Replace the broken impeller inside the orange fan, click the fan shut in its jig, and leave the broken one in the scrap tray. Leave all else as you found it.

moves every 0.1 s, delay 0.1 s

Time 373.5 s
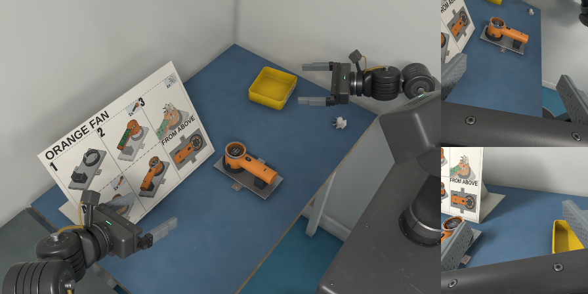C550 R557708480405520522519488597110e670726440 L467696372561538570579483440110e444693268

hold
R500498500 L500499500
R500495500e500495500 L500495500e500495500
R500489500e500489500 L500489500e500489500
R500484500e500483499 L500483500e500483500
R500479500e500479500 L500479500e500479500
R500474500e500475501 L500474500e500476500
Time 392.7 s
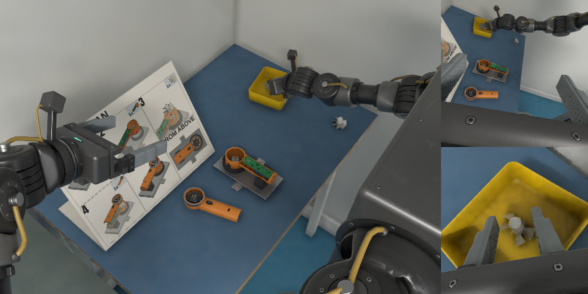C550 R545749525471565570592500538040e622689443 L467638372561538570579483441110e444635268

R503473498
R509473493500502500500
R517477488500503500524
R529488478500505500500
R539495471500507500500e539500485
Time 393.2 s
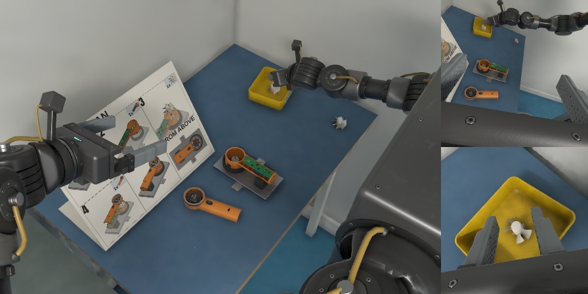C550 R548738522472565571593500537040e629687444 L467637372561538570579483440110e444635268

R547501464499508500500e543499481
R551502462499509500500e544496481
R552503461499509500500e543492483
R552504460499509499500e540490484
R552504460499509499500e536489485
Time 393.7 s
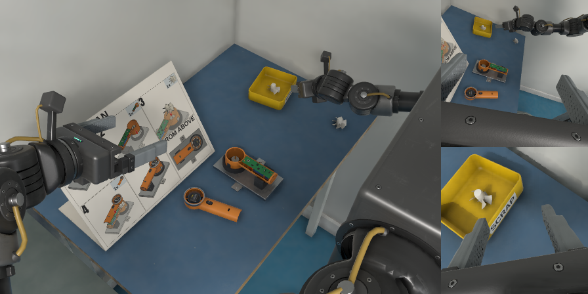C550 R569737506481566573597501525064e649686436 L468637372561538570579483440110e444635268

R552504461499509499500e531490485
R548504464499509499500
R542503469499508499500
R531502478500506499500
R520502486500504500500
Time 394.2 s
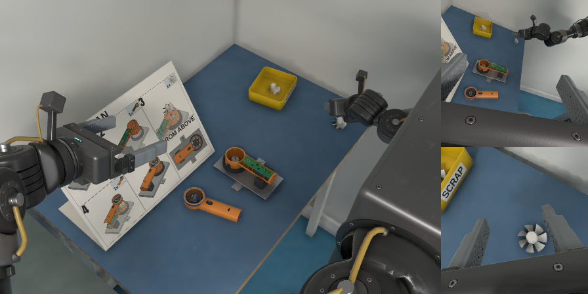C550 R592738488491568573599500512064e663681429 L468637372561538570579483440110e444635268

R510502494
hold
hold
hold
hold
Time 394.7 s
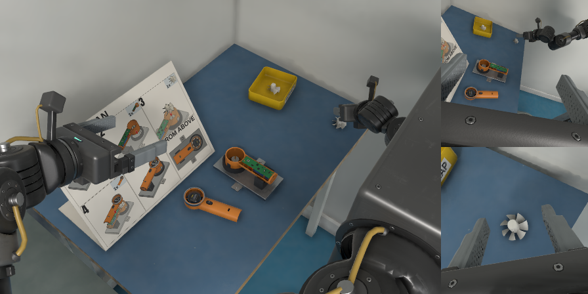C550 R597739484494568573600500508064e666681426 L467637372561538570579483441110e444635268

R499503501500500499466
R497507503
R495514506
R493519508
R494521507
R495520505
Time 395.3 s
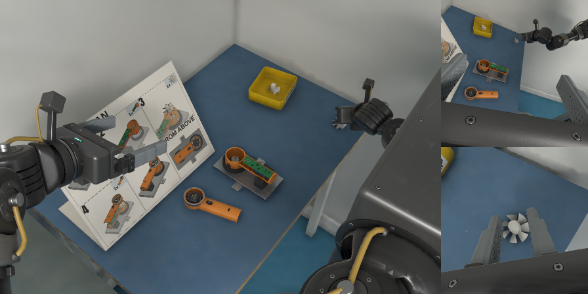C550 R596744486494568573600499508030e663682426 L467637372561538570579483441110e444635268

R498516502
R499510501
R500505500
hold
hold
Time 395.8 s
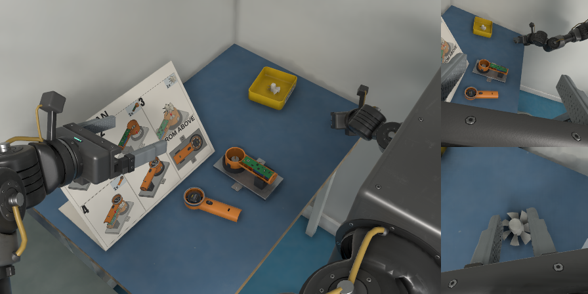C550 R594750488494568573600499508030e661685425 L467637372561538570579483441110e444635268

R500500499500500500470
hold
hold
R500499500
hold
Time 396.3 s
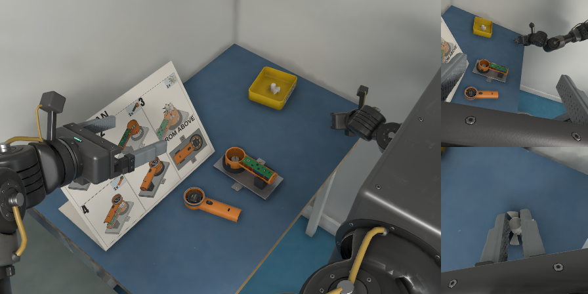C550 R594750488494568573600499508016e661685425 L467637372561538570579483441110e444635268

hold
hold
R500495500
R499489500
R496477498500499500500
R490468495500496500500
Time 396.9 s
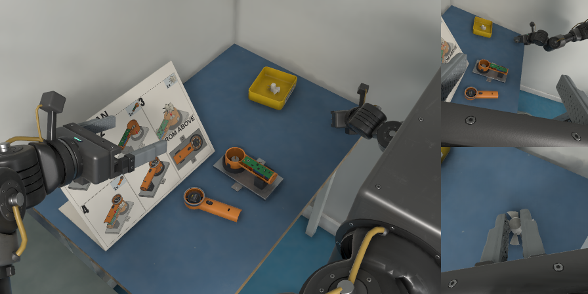C550 R594748488494568573600500508016e661684426 L467637372561538570579483441110e444635268

R478462489500492500500
R465464484500487500500
R452472478501483500500
R444483474501480500500
R439492470500478500500
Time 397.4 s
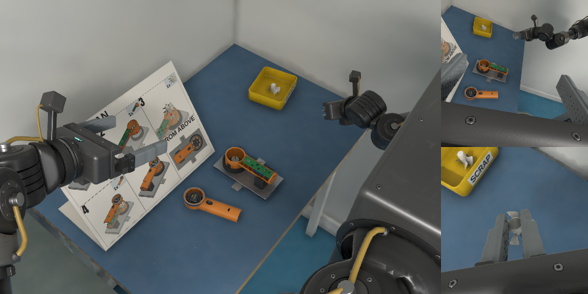C550 R580733481481568571596499527016e660683430 L468637372561538570579483441110e444635268

R438497469500478501500
R439499469500477501500
R439500468499477501500
R439499468499477500500
R439499467499477500500e475506508
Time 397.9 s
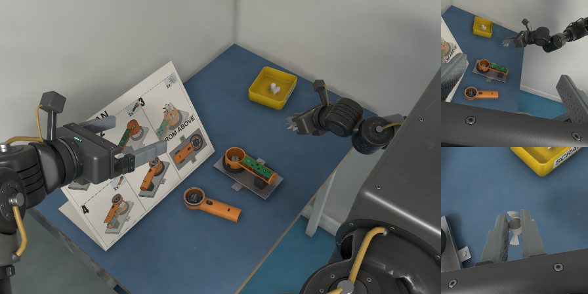C550 R550731467457567560581499559016e649688432 L468637372561538570579483441110e444635268

R439499467500477500500e473506508
R441500466499477501500
R443500467499478501500
R447501469499479500500
R457503475499483500500
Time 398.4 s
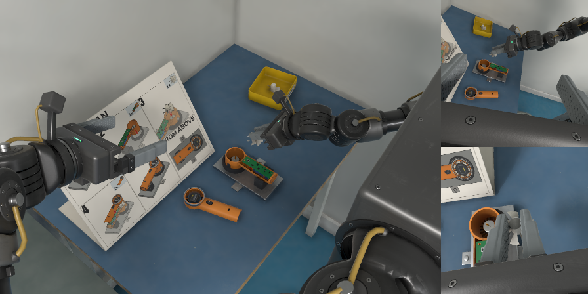C550 R522731452438567541555499584016e635691436 L467637372561538570579483441110e444635268

R469507482499488500500
R483511490499493500500
R493513495
R499512499
R501509499
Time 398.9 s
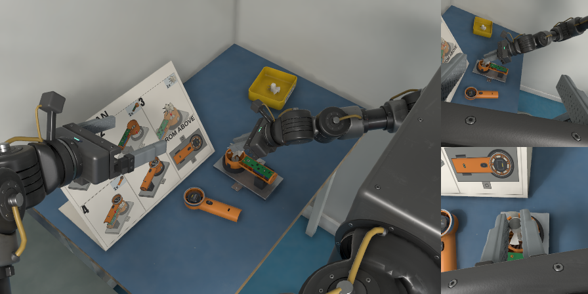C550 R511734446433567531542500591016e625692437 L467637372561538570579483441110e444635268

R501505501
R500502500
hold
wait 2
R501501500
R501503500
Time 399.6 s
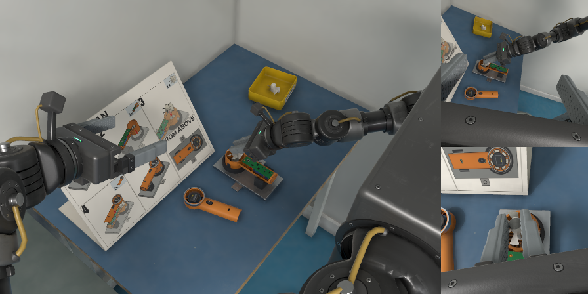C550 R511736446433567531542500591016e625693436 L467637372561538570579483441110e444635268

R501505500
R500506500
R500506500
R500506500
R500506500
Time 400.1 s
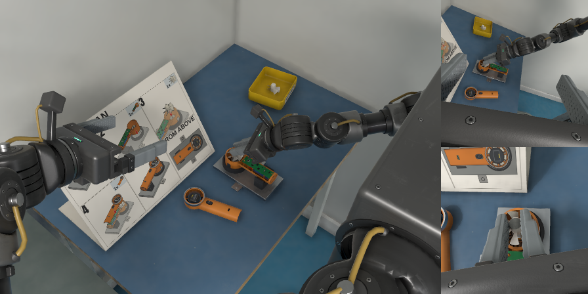C550 R511739446433567531542500591016e625693436 L467637372561538570579483441110e444635268

R500506500e501502496
R501506500e501502495
R501506500
R500506500
R500506500
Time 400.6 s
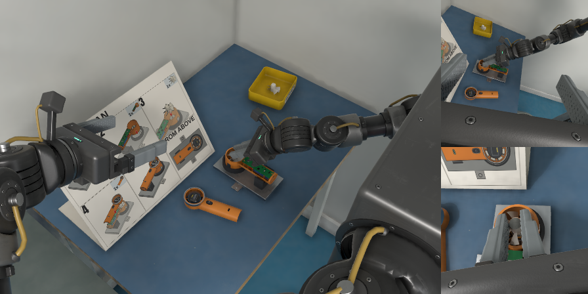C550 R511741446433567531542500591016e625694434 L467637372561538570579483440110e444634268

R500508500
R500510500
R501512500
R501515500
R501516500
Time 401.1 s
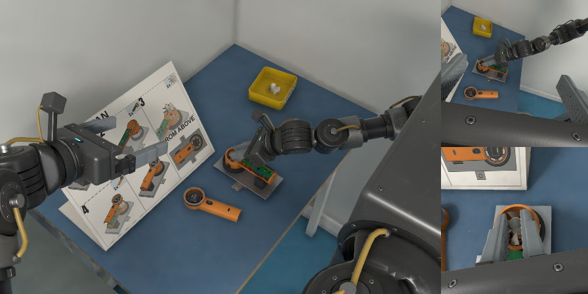C550 R511742446432566532542500591016e625694434 L468637371561538570579484440110e444634268

R499501501500500499500
R500500501499500498500
hold
hold
hold
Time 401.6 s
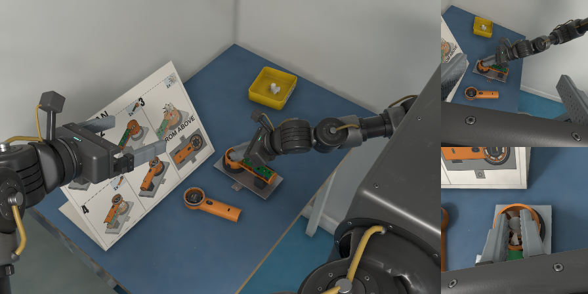C550 R511742446432567531542500591016e625694434 L467638372561538570579483441110e444635268

hold
R500499500500499499500
hold
hold
hold
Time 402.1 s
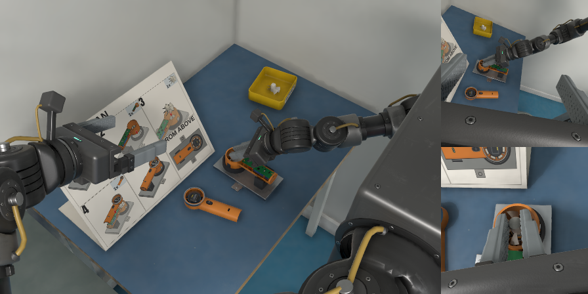C550 R511742446433567530541500591016e625694434 L467637372561538570579483441110e444634268

hold
hold
R501499500500500500513
hold
hold
hold
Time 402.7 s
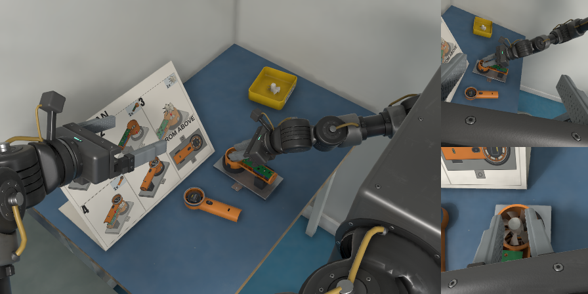C550 R511742446432567530541500591029e625694434 L467637372561538570579483440110e444634268

R500499500
R500496500
R500492500
R499486498
R497482496500500500540
R493482488500500499540
